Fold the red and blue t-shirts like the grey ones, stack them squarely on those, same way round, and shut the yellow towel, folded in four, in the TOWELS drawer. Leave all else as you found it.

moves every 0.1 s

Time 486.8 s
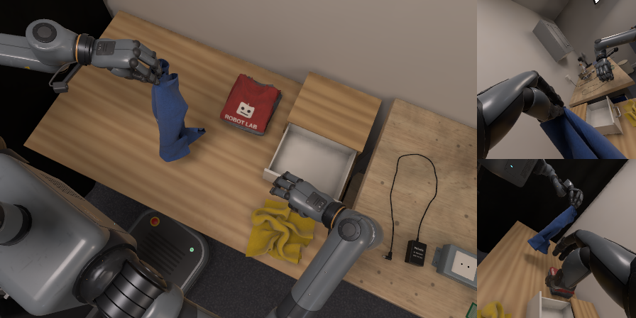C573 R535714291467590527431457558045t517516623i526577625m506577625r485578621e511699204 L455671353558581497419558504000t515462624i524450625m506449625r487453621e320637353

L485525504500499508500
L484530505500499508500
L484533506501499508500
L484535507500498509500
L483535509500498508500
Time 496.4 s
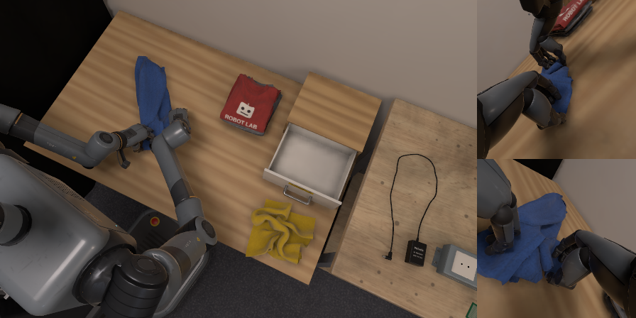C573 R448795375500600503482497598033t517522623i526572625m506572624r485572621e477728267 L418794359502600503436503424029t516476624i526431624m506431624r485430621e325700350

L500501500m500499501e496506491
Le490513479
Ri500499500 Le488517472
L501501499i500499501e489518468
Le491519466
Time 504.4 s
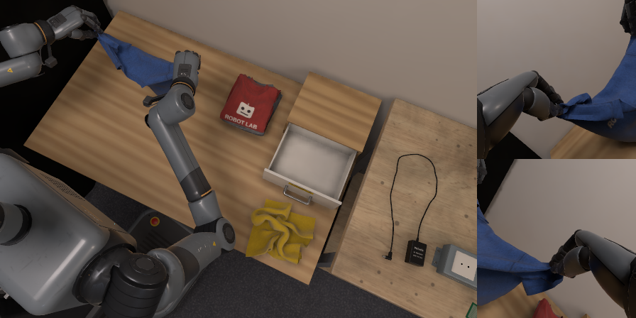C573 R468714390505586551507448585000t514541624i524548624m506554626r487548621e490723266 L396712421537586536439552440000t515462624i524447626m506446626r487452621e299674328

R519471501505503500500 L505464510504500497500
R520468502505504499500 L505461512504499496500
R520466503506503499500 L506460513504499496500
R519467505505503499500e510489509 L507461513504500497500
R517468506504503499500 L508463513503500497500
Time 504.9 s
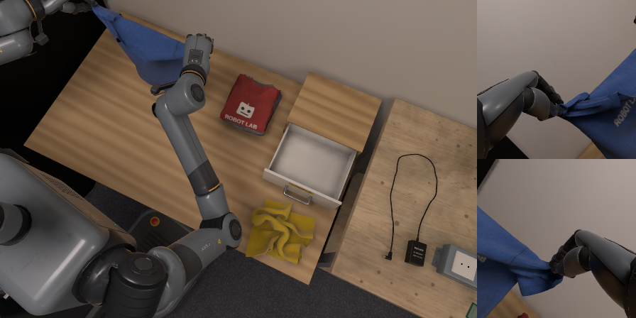C573 R479696392509580559511440580000t514541624i524548624m506554626r487548621e494719269 L400690428542580542443560443000t515461624i524447626m506445626r487452621e300667332

R515471506504502500500 L508467513503500497500t506467485e505483511
R513475506503502500500 L507472511503500498500
R512478506503502499500 L506476509502500498500
R509482505503502499500 L505479508502500498500
R505489502 L502488505
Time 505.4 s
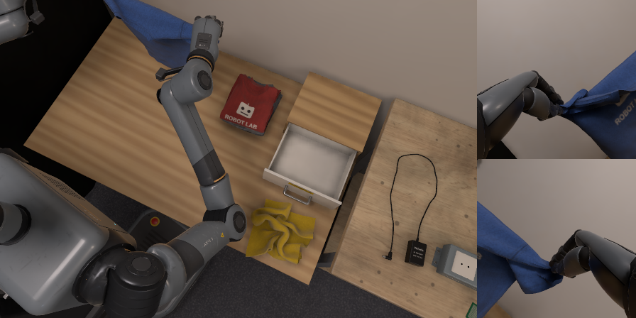C573 R485685395512577563513436576000t514542624i524548624m506554626r487548621e497713274 L403677433545577545445564446000t515461624i524447626m506445626r487452621e303659337

hold
hold
hold
R500500500
hold
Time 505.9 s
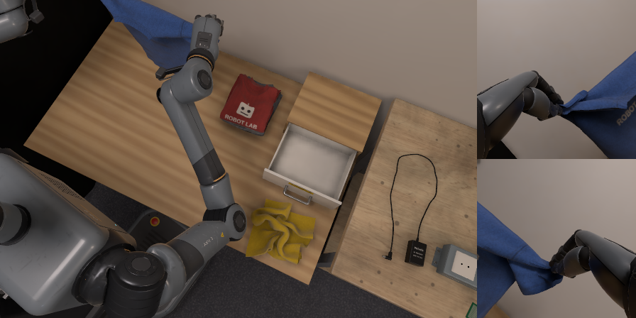C573 R485684395512577563514436576000t514542624i524548624m506554626r487548621e497713275 L403676434545577546446564446000t515461624i524447626m506445626r487452621e303659337

hold
hold
hold
hold
hold
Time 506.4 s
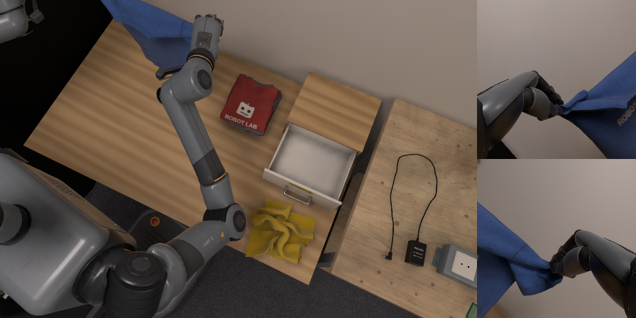C573 R485684395512577563514436576000t514542624i524548624m506554626r487548621e497713275 L403676434545577546446564446000t515461624i524447626m506445626r487452621e303659337

hold
hold
hold
hold
hold
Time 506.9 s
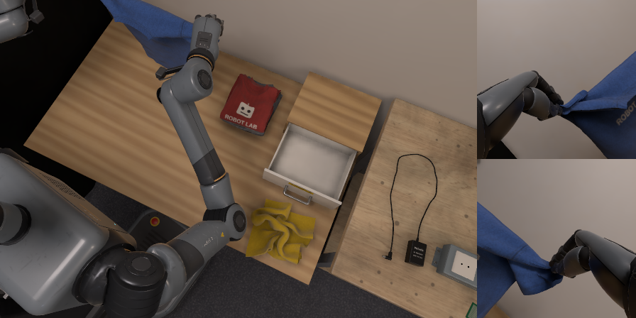C573 R485684395512577563514436576000t514542624i524548624m506554626r487548621e497713275 L403676434545577546446564446000t515461624i524447626m506445626r487452621e303659337

hold
hold
hold
hold
hold
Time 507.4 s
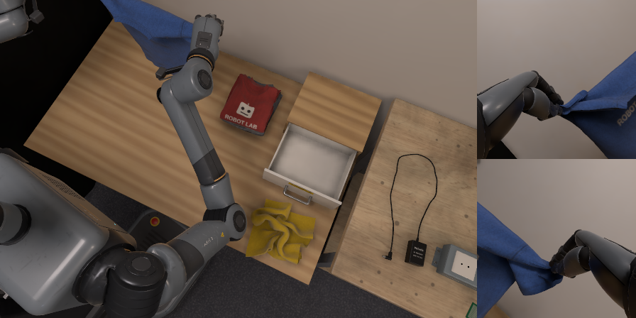C573 R485684395512577563514436576000t514542624i524548624m506554626r487548621e497713275 L403676434545577545446564446000t515461624i524447626m506445626r487452621e303659337

hold
hold
hold
hold
hold
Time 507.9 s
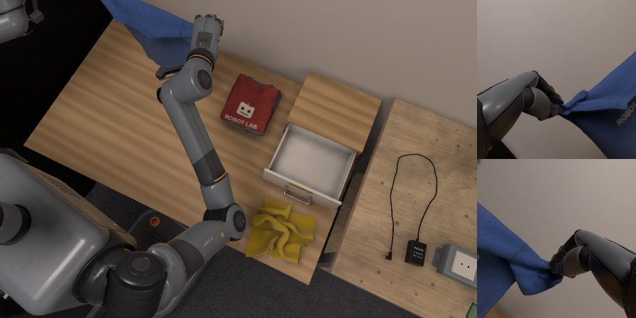C573 R485684395512577563514436576000t514542624i524548624m506554626r487548621e497713275 L403676434545577546446564446000t515461624i524447626m506445626r487452621e303659337

hold
hold
hold
hold
hold
hold
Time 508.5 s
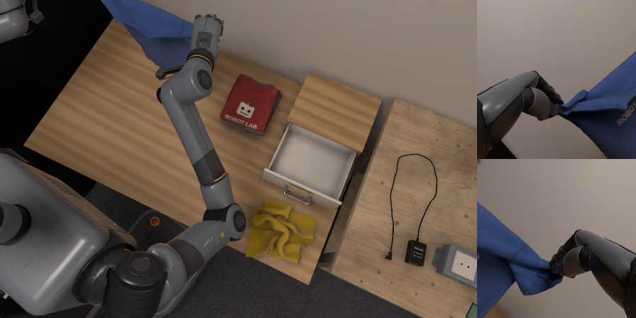C573 R485684395512577563514436576000t514542624i524548624m506554626r487548621e497713275 L403676434545577546446564446000t515461624i524447626m506445626r487452621e303659337

R506501512 L506501512
R512504523501500500500 L512504524501500499500
R514508528 L514507529
R514510528501500500500 L513510528
R513511524 L511511525501500499500
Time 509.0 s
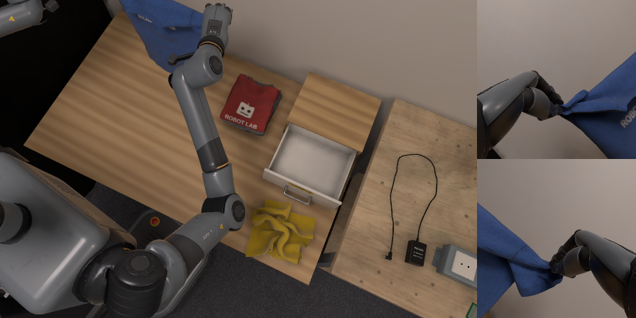C573 R491687407512576563514435575000t514542624i524548624m506554626r487548621e496710280 L409679445546576546446565446000t515461624i524447626m506445626r487452621e310661347

R511512520502500500500 L510512521
R509514517 L509515517501500499500
R508518515502500499500 L508518516501500499500
R506525513500500500500e499501502 L507525513
R505532511e504499500 L506531511500500501500
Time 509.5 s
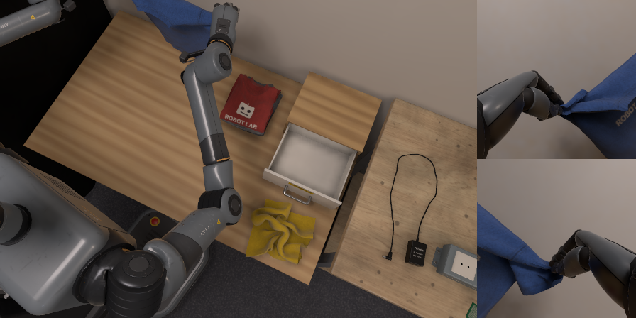C573 R496698417512576564513435574000t514542624i524548624m506554626r487548621e494708284 L414691455547575546447566447000t514461624i524447626m506445626r487452621e317671354

R505536508498500500500e501501498 L504536507499500502500
R502538503497500500500e494506498 L502537503498500502500
R498537495496500501500e493511493 L498537494497500502500
R493534487495500501500e496513488 L493534485497500503500
R489532477494500501500e499515481 L487533473496499504500
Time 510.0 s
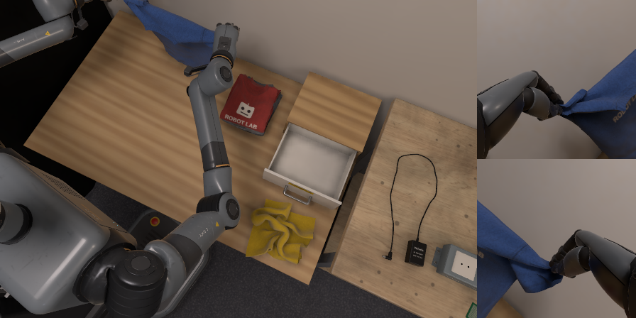C573 R495719415511580559514440579000t514542624i524548624m506554626r487548621e493712281 L412711453543580543444560444000t514461624i524447626m506445626r487452621e319681354

R486531469494500501500e495520475 L483532464495499505500
R484530465494500501500e493522472 L482531461495500505500
R483530465493500502500 L483531461495501505500
R484531467493500501500 L483533463495500505500
R485532468493500501500 L484533464495500505500
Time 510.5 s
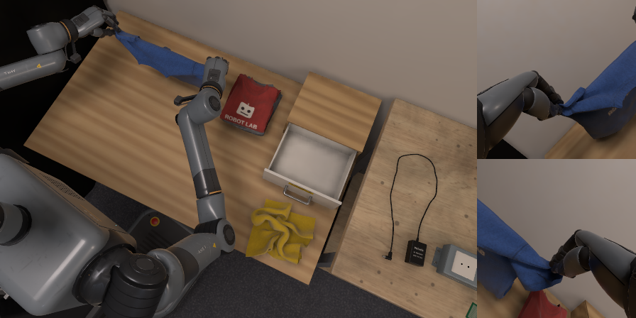C573 R486736396509587549515450586000t514542624i524548624m506554626r487548621e490723266 L403730432535587535439550438000t514461624i524447626m506445626r487452621e309686340

R485531468492500502500 L484533464495500505500
R484529467492500502500 L483532463495500505500
R484528466493500501500 L483531463494501505500
R484527466493500501500 L483529463494501505500
R484526467493500501500 L484528464495500506500
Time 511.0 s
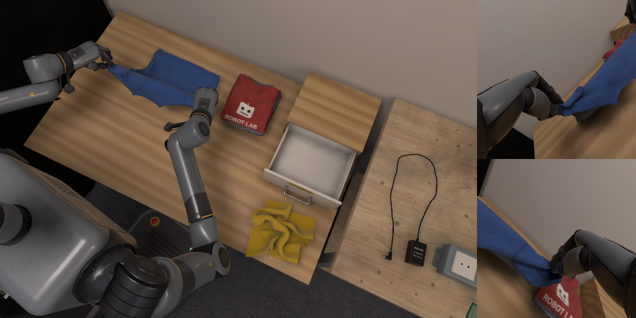C573 R477752377507593536517463591000t514542624i524548624m506554626r487548621e486729251 L393747411526593526434537434000t514461624i524447626m506445626r487452621e302687326

R484524467492500501500e497505476 L484527465495500506500
R485521468492500502500 L484524465494500505500
R485520469492500502500 L484523465494500505500
R485519470492500501500 L485521467494500506500
R486517471492500501500 L485519468495500506500
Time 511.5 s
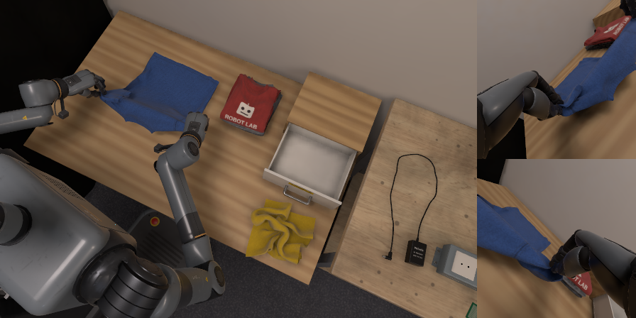C573 R469764359505597523517477596000t514542624i524548624m506554626r487548621e483732239 L384760392516597517431523431000t514461624i524447626m506445626r487452621e298685315

R487515472493500502500 L486517469495500505500
R487513473493500502500 L487516471495500505500
R488511474493500501500 L488514472495501504500
R488510475494500501500e499499485 L488512473495500504500
R488509476494499501500 L488510475496500504500
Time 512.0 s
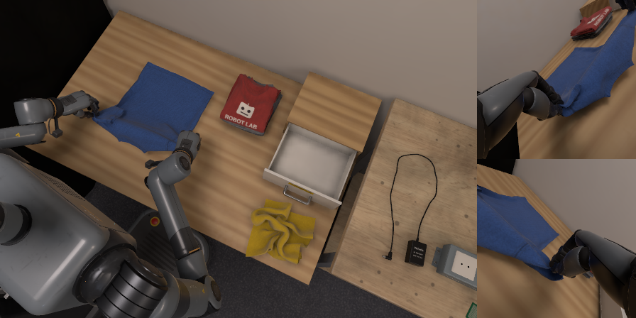C573 R462770344502599511518489598000t514542624i524548624m506554626r487548621e481732229 L377769376508599508430512430000t514460624i524447626m506445626r487452621e295681306

R489507477494500501500 L489509476496500504500
R489506478495500501500 L489508477496500504500
R490506478495500501500 L490507477496500504500e497489494
R490506479495500501500 L490507478496500504500
R490505481495500501500 L491506480496500503500
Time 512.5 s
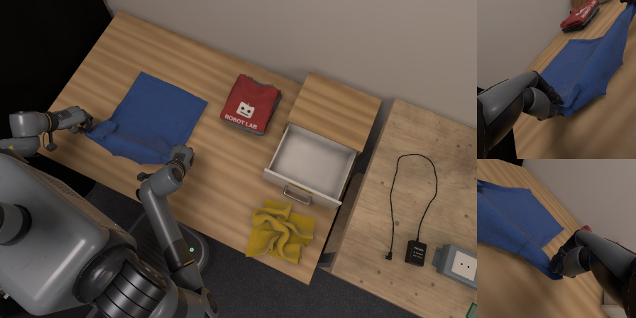C573 R456774332500600502518498598000t514542624i523546624m506555626r487548621e479731222 L371773364501600501429502429000t514460624i524447626m506445626r487452621e294677301

R494503488 L495503488498500502500
L498501496
hold
hold
hold
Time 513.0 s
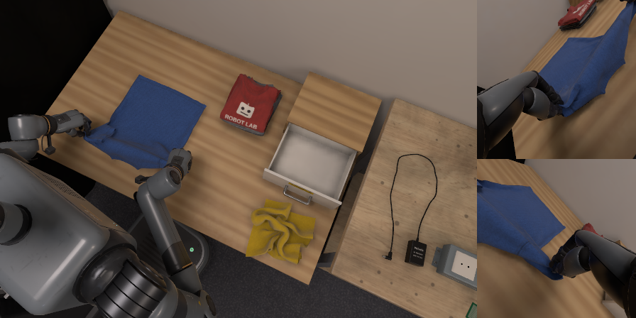C573 R455774330500600500518500598000t514542624i523546624m506555626r487548621e478731220 L370774362500600500429500429000t514460624i524447626m506445626r487452621e293676300

hold
hold
hold
R501504502499500500500 L501504502499500501500
R502508503498500500500 L502508503
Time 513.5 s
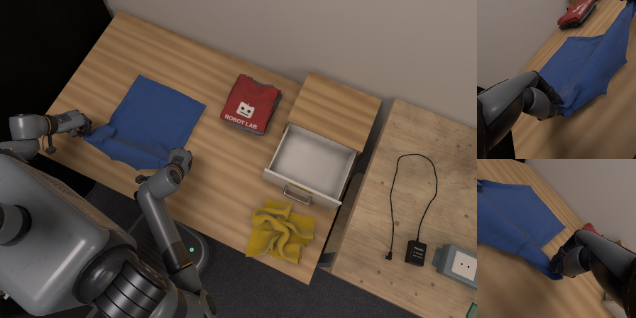C573 R455775330500600499518501598000t514542624i523546624m506555626r487548621e478731221 L370774362499600500429499429000t514460624i524447626m506445626r487452621e294676301

R502510504498500500500 L502511504499500501500
R502512504497500501500 L502512504498500502500
R502514504497500501500 L502513504498500502500
R502516504497500500500 L502516503498500502500
R501519502497500500500 L501519502497500503500
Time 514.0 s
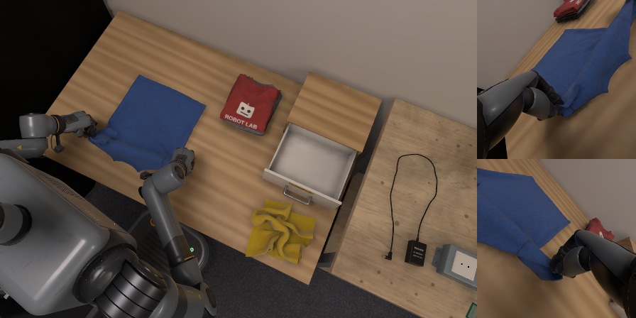C573 R456783332499600493518507598000t514542624i523546624m506555626r487548621e478732225 L371783364496600496430494429000t514460624i524447626m506445626r487452621e295681306

R500520501497500501500 L501520501497500503500
R500518500497500501500 L500517500498500502500
R499514498 L499514497499500501500
R496510492499500500500 L496510491499500501500
R494506486 L493506485
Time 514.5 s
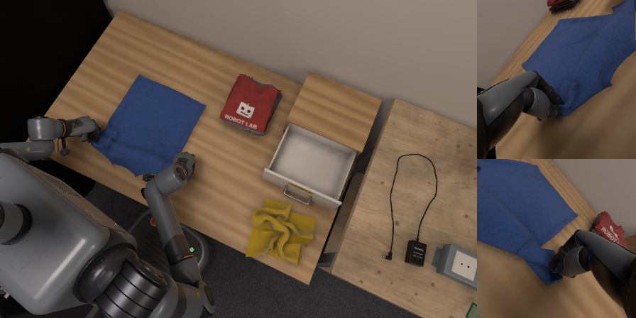C573 R455791330498599489518511598000t514542624i523546624m506555626r487548621e476733226 L370791362492599493430489430000t514460624i524447626m506445626r487452621e297687308

R494503486 L493503484
R495502488 L494501487
R495502491e502498493 L495501490
R496501493e502498494 L496501492
R498500496 L498501495
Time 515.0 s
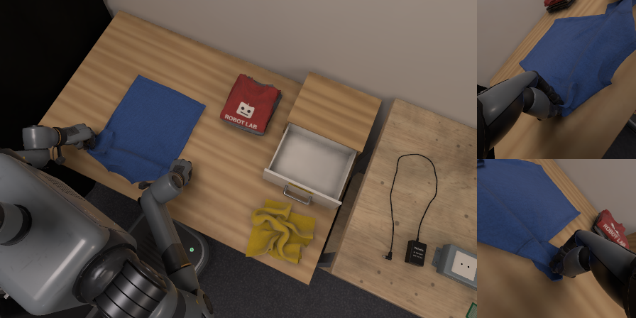C573 R453792325498599489518511598000t514542624i523546624m506555626r487548621e476732221 L367791356492599493430489430000t514460624i524447626m506445626r487452621e296686301

R499500498 L499500498
hold
hold
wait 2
R499500496499500500500 L499500496
R497500492498500500500 L497500492499500501500
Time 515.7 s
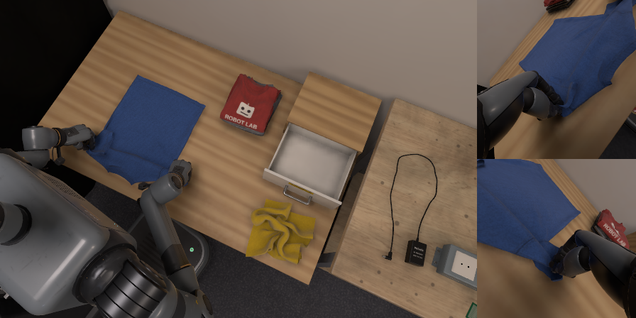C573 R452792324498599489518511598000t514542624i523546624m506555626r487548621e476732220 L367792355492599493430489430000t513460624i524447626m506445626r487452621e296686300

R495500489498500501500 L495500489498500502500
R494500488497500501500 L494501488498500502500
R494501489 L494501489498500502500
R496501491498500500500 L496500491
R498500495 L498500495499500501500
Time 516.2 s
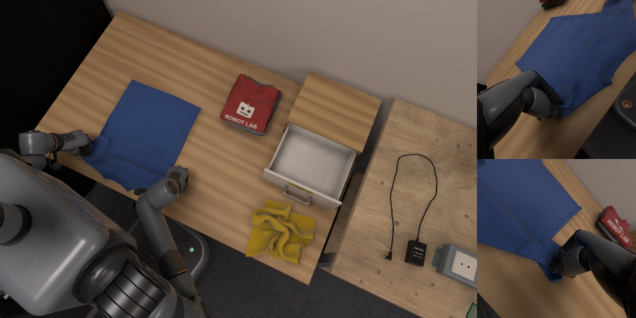C573 R449792318497599485518516597000t514542624i523546624m506555626r487548621e475731217 L364792349489599489430485430000t513460624i524447626m506445626r487452621e295683298

hold
hold
L500500500
Rt507529487i499487494m500489495r500501500 Lt507469486i498519492m500511494r500499500
R501499500t504512496i500502501m500502500r499513503 L499499500501500499500t505487496i500503499m500497499r499486503
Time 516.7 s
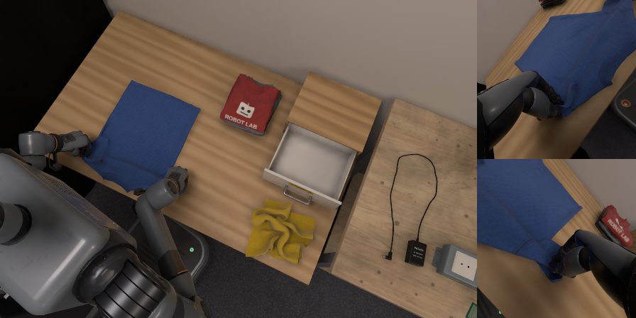C573 R449792318497599484518516597000t514542624i523546624m506555626r487548621e475731217 L364792349489599489430484430000t513460624i524447626m506445626r487452621e295683299

R502499499501500500500t501477503i503533505m500528502r497534504 Lt503523503i503472503m500470502r497464504
R502498499502500500500t500457501i505552502m500540500r496545501 L498499500501500499500t504545500i505451499m500458500r496453501
R502498499502500500500t503454501m500540498r496540497 L498498501501500499500t502550498m500459498r496458496
R502498500502500499500t502467497 L499498501501500499500i503473495
R503499499502500499500i501511497m500510498r499510497 L499498500502500499500m500489498
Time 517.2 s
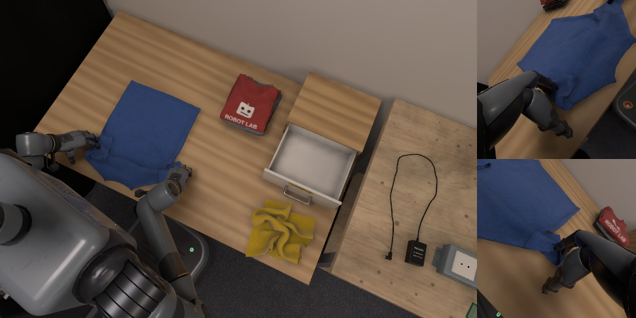C573 R450792317498599487518513598077t516502625i528595627m506597626r483597623e475730215 L363791349491599491430487430085t517503625i528402626m506401626r483401623e295682296

R502499499 L499499500502500499500
R502497499502500500500 L499497501501500498500i500499500
R502487500502498500500 L498488503501501498500
R501477500503497500500 L498479505502502498500
R500474501503497499500 L500475507502502498500
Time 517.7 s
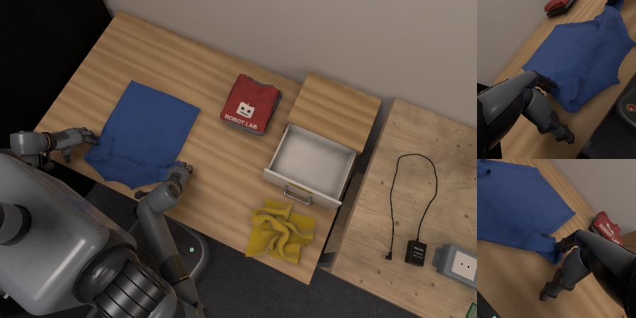C573 R451786318498600491515509598092t516492623i528598626m506602625r482602621e477729212 L362786350494600494428492431096t517511622i529395624m506395625r482395621e294678294

R500475500503497499500 L502476507502502498500
R500477501502494500500 L504478509502504498500
R498480501502491500500 L506480511501507498500
R496481502502489500500 L510482513500509499500
R493480503501488501500e518496507 L515482516501510499500
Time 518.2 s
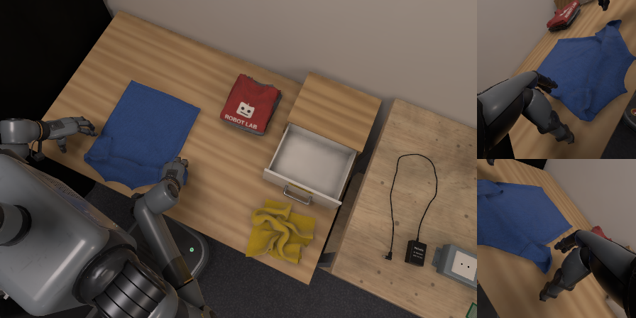C573 R450774318500600496502504600092t516492623i528598626m506602625r482602621e482727212 L365774356497600497421496438096t517511622i529396624m506395625r482395621e292667303

R489480504501487501500e518497511 L519481520501511498500
R485480505502486500500 L523481522501512498500
R480481506502485501500 L528481525501513498500
R477482507501484501500 L531482527501513498500
R479485507501486501500 L529486525500511499500
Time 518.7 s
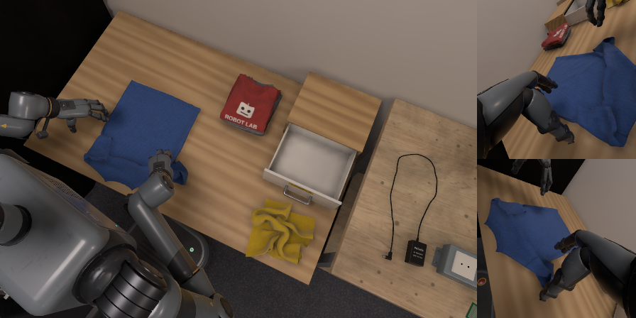C573 R441763321500600499475501597092t516492623i528598626m506602625r482602621e490726220 L379763368500600500409500458096t517511622i529396624m506395625r482395621e299656328

R481489507502488501500 L526489522500510499500
R482490505502489501500 L524490519501509498500
R485492503501491501500 L519492515501507498500
R489495503501494500500 L513495511501505499500
R491497503501495500500 L511496509500504499500
